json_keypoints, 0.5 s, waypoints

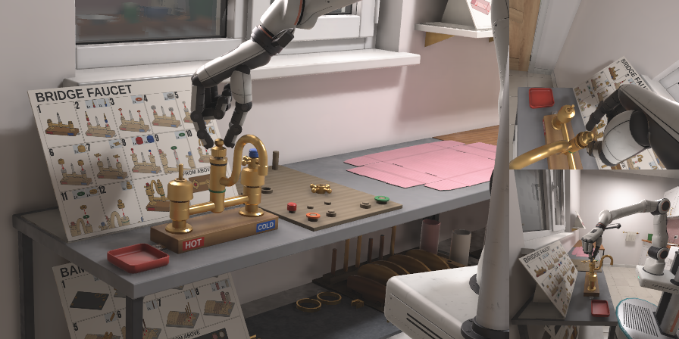R 541 349 194, -1 1 -100, 45 89 0, 5, tips 11 48 177, 31 85 178, 8 64 99, -14 59 88, -31 58 79. Base. Camera -927 921 559, 88 -39 -26, -39 -92 4
{"arm": {"points": [542.5, 347.9, 314.1, 535.4, 337.6, 194.1, 546.7, 360.0, 194.2], "thumb": [10.9, 47.9, 176.7], "index": [31.4, 85.0, 177.9], "middle": [8.3, 63.6, 99.3], "ring": [-13.6, 58.6, 88.5], "little": [-30.6, 57.6, 79.4]}, "base": [0.0, 0.0, 0.000]}

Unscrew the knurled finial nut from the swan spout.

{"arm": {"points": [542.5, 348.0, 314.3, 536.5, 340.0, 194.3, 545.6, 357.9, 194.4], "thumb": [22.5, 57.2, 174.5], "index": [23.8, 74.8, 175.6], "middle": [8.8, 63.6, 98.9], "ring": [-13.7, 58.6, 88.7], "little": [-30.0, 57.7, 79.0]}, "base": [-0.2, 0.0, 0.000]}
